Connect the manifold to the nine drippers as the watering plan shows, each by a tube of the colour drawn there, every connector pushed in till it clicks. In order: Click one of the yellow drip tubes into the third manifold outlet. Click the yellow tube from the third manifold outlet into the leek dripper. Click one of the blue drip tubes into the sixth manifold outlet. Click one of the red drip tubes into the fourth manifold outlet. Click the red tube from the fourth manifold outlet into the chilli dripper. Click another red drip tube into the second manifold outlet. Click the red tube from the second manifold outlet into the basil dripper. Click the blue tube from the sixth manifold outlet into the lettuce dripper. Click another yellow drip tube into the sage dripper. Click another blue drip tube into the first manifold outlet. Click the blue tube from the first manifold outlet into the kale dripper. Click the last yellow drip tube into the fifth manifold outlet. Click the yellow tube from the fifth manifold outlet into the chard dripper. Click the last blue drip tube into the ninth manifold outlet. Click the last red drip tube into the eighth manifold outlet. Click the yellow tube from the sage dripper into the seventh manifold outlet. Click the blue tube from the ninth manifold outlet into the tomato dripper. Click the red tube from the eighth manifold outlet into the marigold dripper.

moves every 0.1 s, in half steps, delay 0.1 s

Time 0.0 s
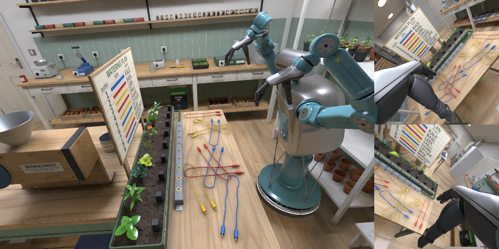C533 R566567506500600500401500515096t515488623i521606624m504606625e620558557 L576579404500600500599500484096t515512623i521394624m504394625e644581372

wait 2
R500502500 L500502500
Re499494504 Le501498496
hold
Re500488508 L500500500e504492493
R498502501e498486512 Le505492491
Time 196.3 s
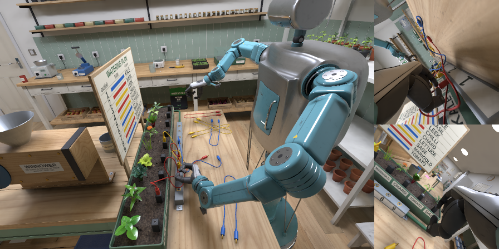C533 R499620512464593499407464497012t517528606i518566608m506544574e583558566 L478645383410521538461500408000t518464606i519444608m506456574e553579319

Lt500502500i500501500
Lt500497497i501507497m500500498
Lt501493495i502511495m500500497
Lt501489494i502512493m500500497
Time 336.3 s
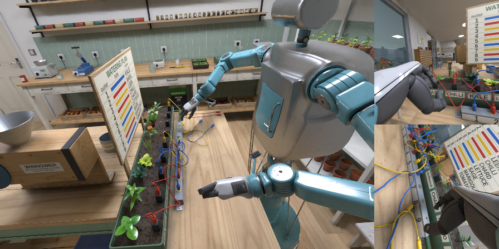C533 R487641484464592516427483434027t515514625i515571625m506544574e560575549 L505620340435565541574541553012t517472606i517434608m506456574e614582296

R500546490508486498500t500510500i500495500
R502526498t500511500
Rt500504499i500494499
R500500500t501516495i503482494m500500498
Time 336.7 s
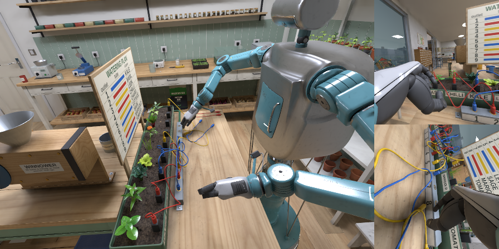C533 R487651481462591519436490424010t515528625i516562626m506544574e556578545 L505620340435565541574541553012t517472606i517434608m506456574e614582296

Rt500504500i499500500m500500501
R500502500t501509498i501493498m500500499
R500514500t499494502i498509503m500500501
R500526500t499497501
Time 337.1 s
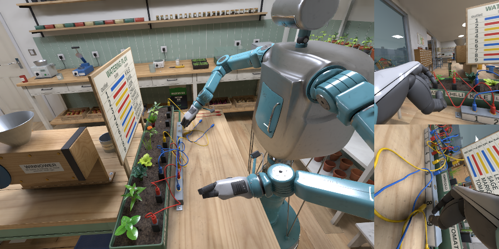C533 R487651481462591519436490424000t516536623i516555624m506544574e556579545 L505620340435565541574541553012t517472606i517434608m506456574e614582296

R500530498
R500526498
R500518500i500501500
R500510502t500503500i500496500
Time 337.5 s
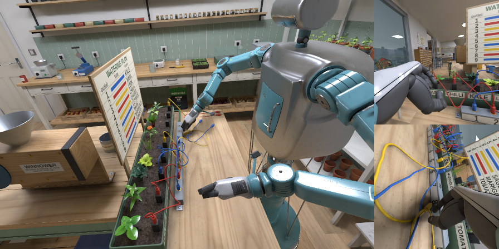C533 R487657480462591519436490424004t515533624i515561626m506544574e556582543 L505620340435565541574541553012t517472606i517434608m506456574e614582296

R500504500t500505500i501494500
Ri501494500
Rt500504500i501493499
Rt500504500i501494499
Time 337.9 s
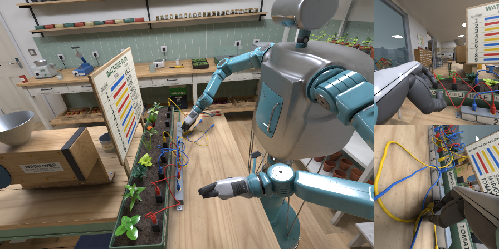C533 R487658481462591519436490424000t515537624i516556626m506544574e556583543 L505620340435565541574541553012t517472606i517434608m506456574e614582296

Rt500504500i501495499
Rt500505500i501494499
Rt500506500
Rt500508499i501494498
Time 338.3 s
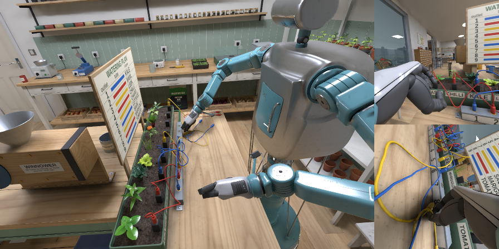C533 R487658481462591519436490424000t515538625i517553626m506544574e556583543 L505620340435565541574541553012t517472606i517434608m506456574e614582296

Rt500507498
Rt501511496i501490497m500500498
Rt501515495i502486495m500500497
R500498500m500500497
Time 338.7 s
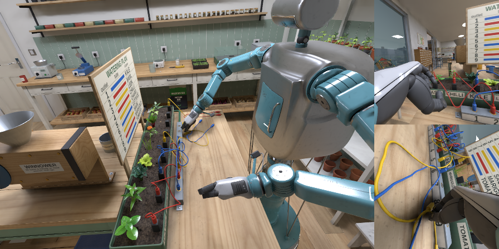C533 R487658481462591519436490424000t515539626i517552626m506544574e556583543 L505620340435565541574541553012t517472606i517434608m506456574e614582296

R504490500m500500497
R508480502m500500497
R514466505m500500497
R520454507500502500500m500500497
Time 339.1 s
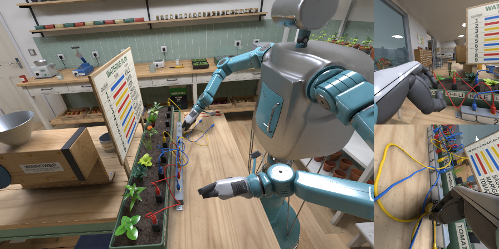C533 R488655481462591519436490424000t515540625i517551626m506544569e558580545 L505620340435565541574541553012t517472606i517434608m506456574e614582296

R526448511500516500500m500500497
R532448513500530500500m500500497e513482514
R533454515500540500500m500500497
R533458519500546500500m500500497
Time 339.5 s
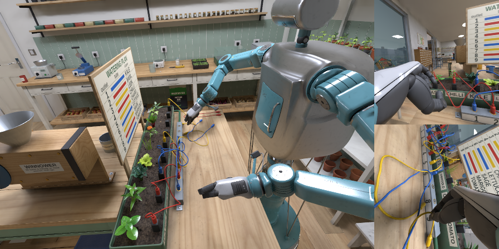C533 R493646483465591523428490431000t515540625i517551626m506544566e560577548 L505620340435565541574541553012t517472606i517434608m506456574e614582296

R533466519500550498500m500501498
R533470521500552498500
R533474521502554500500
R535478523502554500500
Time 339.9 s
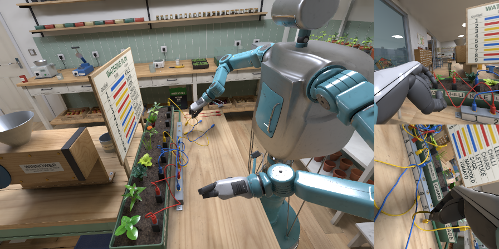C533 R502637488477591535407490466000t515540625i517551626m506545563e560579547 L505620340435565541574541553012t517472606i517434608m506456574e614582296

R535482525502554500500
R535486527502554500500e479512479
R537488527502552498500
R537490527502550498500
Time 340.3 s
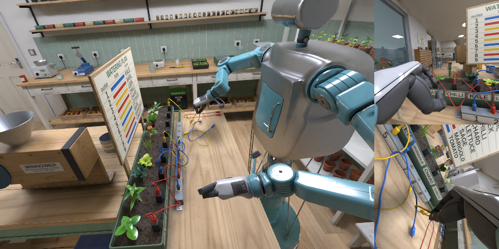C533 R509634493490591541401490500000t515540625i517551626m506545563e557581544 L505620340435565541574541553012t517472606i517434608m506456574e614582296

R533494525500544498500e489508486
R529498521500538500500e468464489
R529498521500534500500e452424490
R531500527502536500500e454418488
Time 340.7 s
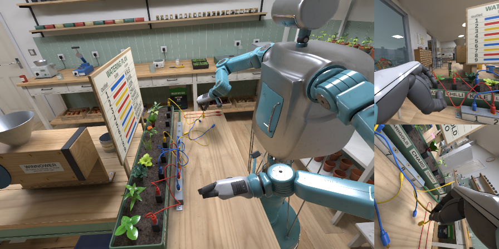C533 R517632498504591541406490532000t515540625i517551626m506545563e553580541 L506620340435565541574541553012t517472606i517434608m506456574e614582296

R535502529502534498500e468436489
R531504525500524498500e486462495
R523504517500514498500e498484502
R512502508
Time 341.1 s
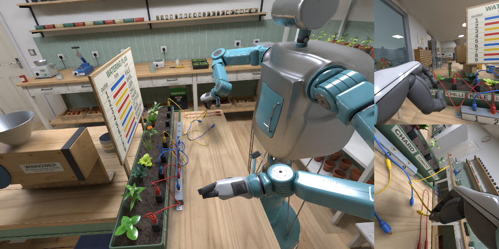C533 R524633504513591540415490552000t515540625i517551626m506545563e547567540 L505620340435565541574541553012t517472606i517434608m506456574e614582296

R504500502500502500500
hold
hold
hold
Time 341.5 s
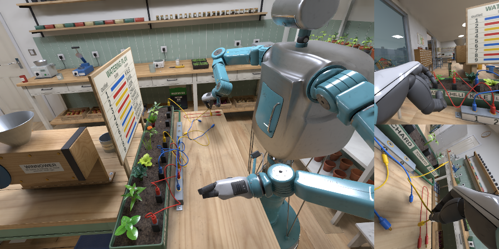C533 R526633505515591540417490554000t515540625i517551626m506545563e547566540 L505620340435565541574541553012t517472606i517434608m506456574e614582296

hold
hold
hold
hold
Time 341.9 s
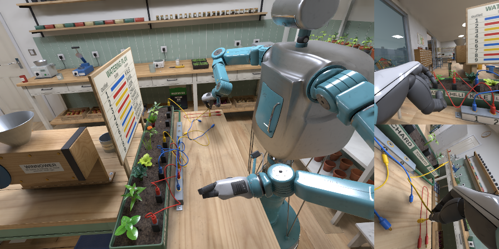C533 R526633505515591540417490554000t515540625i517551626m506545563e547566540 L505620340435565541574541553012t517472606i517434608m506456574e614582296

hold
hold
hold
R512502496e492492494
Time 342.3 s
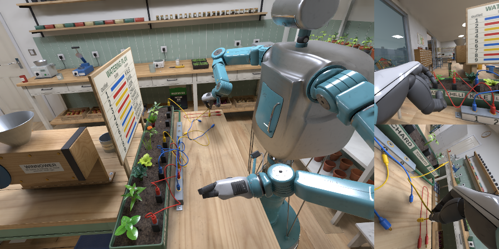C533 R526633505515591540416490554000t515540625i517551626m506545563e547566540 L505620340435565541574541553012t517472606i517434608m506456574e614582296

R524504493e484484487
R536504489e479482479
R542506488e475484475
R536510489e479494477
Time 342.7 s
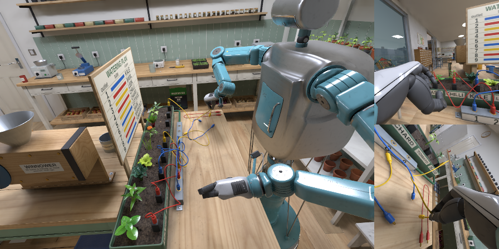C533 R530634504515591540416490554000t515540625i517551626m506545563e544564538 L505620340435565541574541553012t517472606i517434608m506456574e614582296

R526514493e485502481
R512518494e489506486
R498524494e490510488
R482530493e491512486
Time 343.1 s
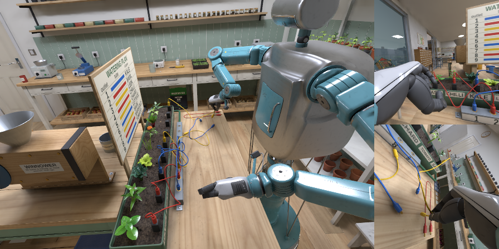C533 R536636502515591540416490554000t515540625i517551626m506545563e541564533 L505620340435565541574541553012t517472606i517434608m506456574e614582296

R472536491
R462540489
R456544486
R454546486
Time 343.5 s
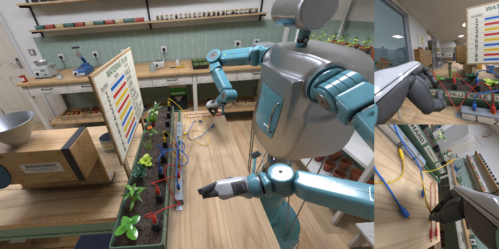C533 R531644500515590540417490554000t515540625i517551626m506545563e538567530 L505620340435565541574541553012t517472606i517434608m506456574e614582296

R454546488
R456544490
R462538491e491512478
R472526493e493508482
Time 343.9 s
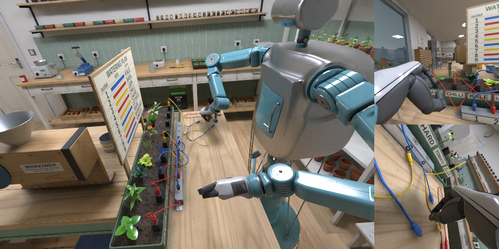C533 R520655497515590540417490554000t515540625i517551626m506545563e535572523 L505620340435565541574541553012t517472606i517434608m506456574e614582296

R480516495e494506488
R490508496t501507497i501494498m500500502
Rt500494499i499508500m500499507
R500500500t500486499i498519500m500500508
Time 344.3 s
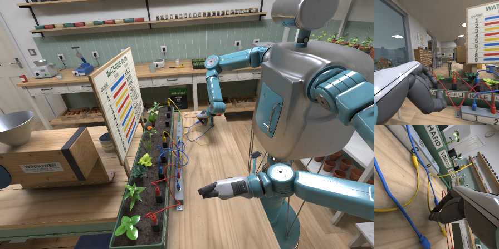C533 R516658496515590540417490554000t515540625i517551626m506545563e535573521 L505620340435565541574541553012t517472606i517434608m506456574e614582296

Rt500485499i498518499m500500506
Rm500501503
Rt500496500i500504500m500500502
hold
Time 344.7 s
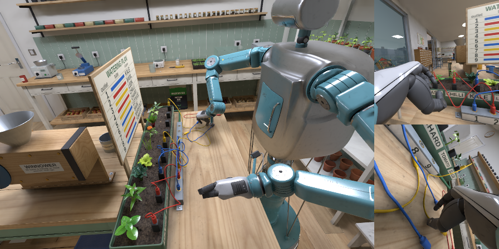C533 R516658496515591540416490554016t515525624i515569625m506544572e535573522 L505620340435565541574541553012t517472606i517434608m506456574e614582296

R500498500i500499500
R500486500m500499501
R500470500
R496456496m500500501
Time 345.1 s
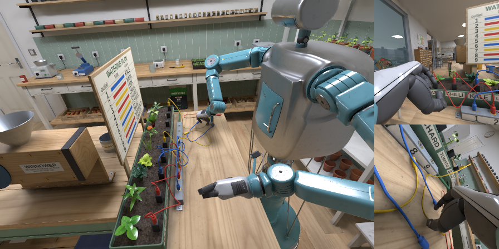C533 R516656496515591540416490554017t515524624i515569625m506544573e535572522 L505620340435565541574541553012t517472606i517434608m506456574e614582296

R494446492m500500501
R492446490e496466502
R490454490e494470496
R494474492
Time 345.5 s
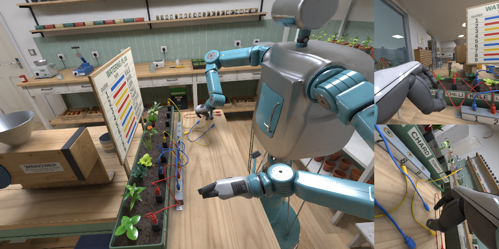C533 R515644494515591540416490554017t515524624i515569625m506543574e534565523 L505620340435565541574541553012t517472606i517434608m506456574e614582296

R498492498
hold
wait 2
Rt500496501i499505502
Rt500485502i499517502
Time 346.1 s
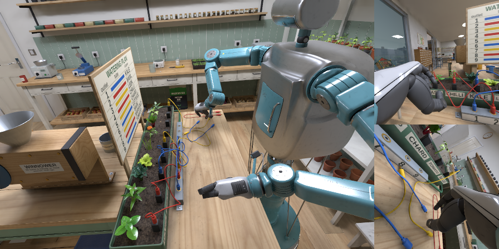C533 R515643494515591540416490554017t515524624i515570625m506543574e534564523 L505620340435565541574541553012t517472606i517434608m506456574e614582296

Rt500473501i500528500
Rt500470498i501529497
Rt500478496
Rt500489497
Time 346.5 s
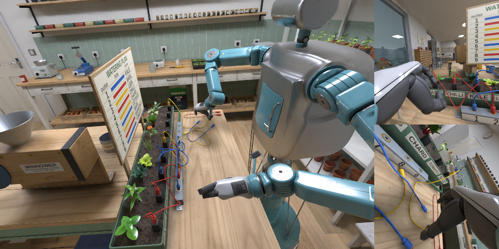C533 R515643494515591540416490554062t515495625i515601625m506544574e534564523 L505620340435565541574541553012t517472606i517434608m506456574e614582296

hold
hold
R494484494t500507501i500498501
R489468486496504502500t500513501i499492501
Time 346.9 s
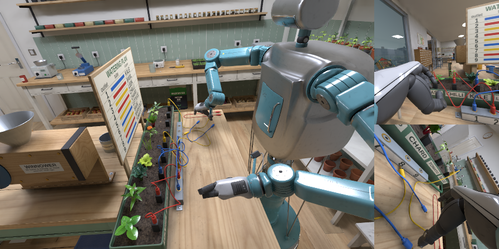C533 R515643494515591540416490554071t515488623i516605624m506544574e534564523 L505620340435565541574541553012t517472606i517434608m506456574e614582296

R475464469486514505500t500514500i499489501
R462470457474526509500t500512494i500488499
R452482446463536515500t500506496i500488493
R450494442457540516500t500504494i500494495
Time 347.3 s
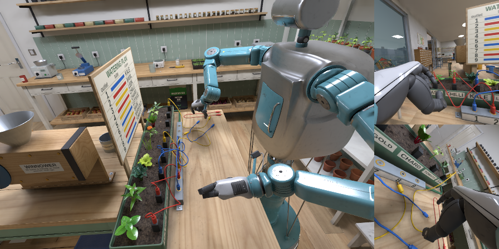C533 R508636486514596525425494566046t515506621i515591624m506544574e533562523 L505620340435565541574541553012t517472606i517434608m506456574e614582296

R450504442453542518500t500502500i500497498e498512494
R452510444453544518500t500507499i500495499m500500498
R454518444453544518500t500500499i500499498m499500500
R456528444455542518500t499499498m500500501
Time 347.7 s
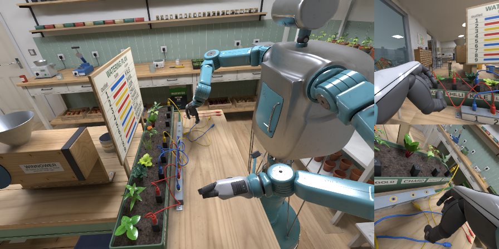C533 R497637472504599488450512586037t515511619i515583620m506544573e533565521 L505620340435565541574541553012t517472606i517434608m506456574e614582296

R460538451459538517500t500497498m500500501
R466544457466532513500
R477544471478520509500
R489540486490510506500
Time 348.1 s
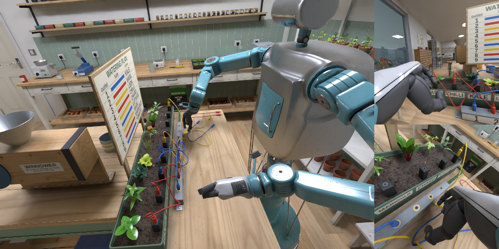C533 R488645461487592463471532590041t515508617i515585618m506544574e533573518 L505620340435565541574541553012t517472606i517434608m506456574e614582296

R496524494
hold
hold
hold
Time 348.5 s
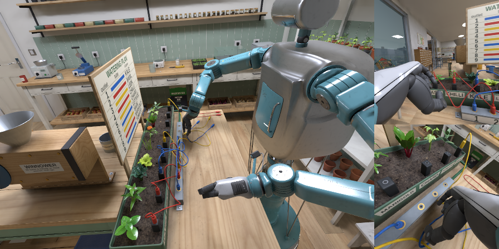C533 R487650460485591461473534590041t515508617i515585618m506544574e534577517 L505620340435565541574541553012t517472606i517434608m506456574e614582296

R498514502e498500498
R498528502e500506494
R498530500
R500526500
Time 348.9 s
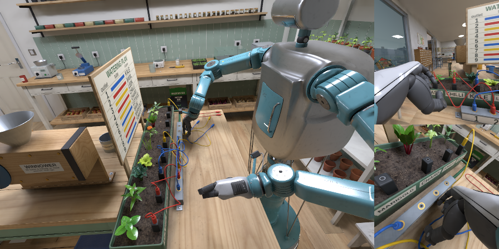C533 R487653460485591461472534590041t515508617i515585618m506544574e534578516 L505620340435565541574541553012t517472606i517434608m506456574e614582296

R500518500
R502510500
R508504502
R518502503
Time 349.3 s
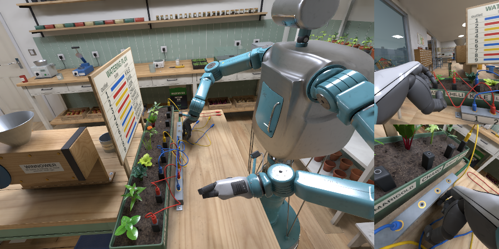C533 R487657460485591461472534590041t515508617i515585618m506544574e534580515 L505620340435565541574541553012t517472606i517434608m506456574e614582296

R522500505
R522500505
R522500503
R522500503
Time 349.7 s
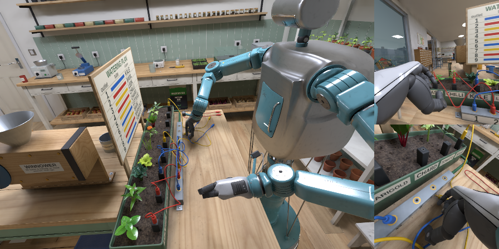C533 R492657461484591461472534590041t515508617i515585618m506544574e535580517 L505620340435565541574541553012t517472606i517434608m506456574e614582296

R522500503
R522502505
R522502503
R522500503e502496510
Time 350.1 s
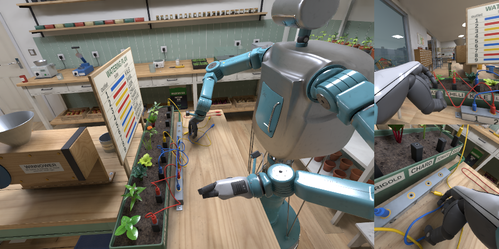C533 R496657462485591461472534590041t515508617i515585618m506544574e536581519 L505620340435565541574541553012t517472606i517434608m506456574e614582296

R522498503e502494510
R520498503
R522500503
R522502505e512512512
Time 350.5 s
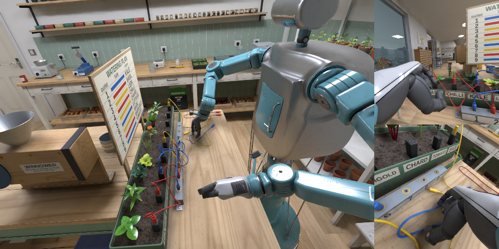C533 R501657462484591461472534590041t515508617i515585618m506544574e537580521 L505620340435565541574541553012t517472606i517434608m506456574e614582296

R522502505e514516512
R520500503e514514512
R512500500
R504498500
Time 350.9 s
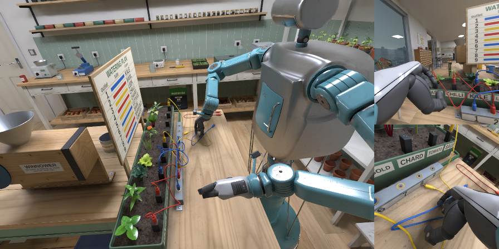C533 R505657463485591461472534590041t515508617i515585618m506544574e540583524 L505620340435565541574541553012t517472606i517434608m506456574e614582296

R498486500e504504506
R494472500e508506508
R496462500
R498456500
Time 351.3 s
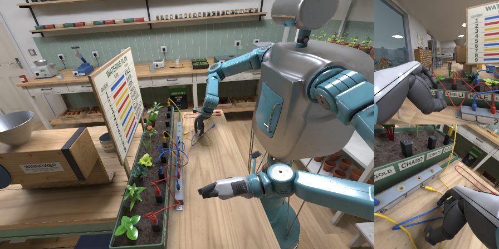C533 R505653463485591461473534590041t515508617i515585618m506544574e541584525 L505620340435565541574541553012t517472606i517434608m506456574e614582296

R500470500
hold
hold
hold
R490492508t500505493i500495492
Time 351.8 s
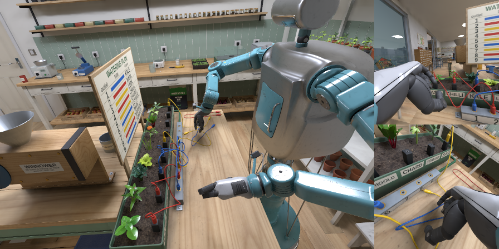C533 R505648463485591461473534590041t515508617i515585618m506544574e540582526 L505620340435565541574541553012t517472606i517434608m506456574e614582296

R477486519502500500500t501511489i501489489
R461496537514496503500t501512491i501489491
R448514546530490505500t501510496i501491497
R446530546540486505500t501510499i501494499
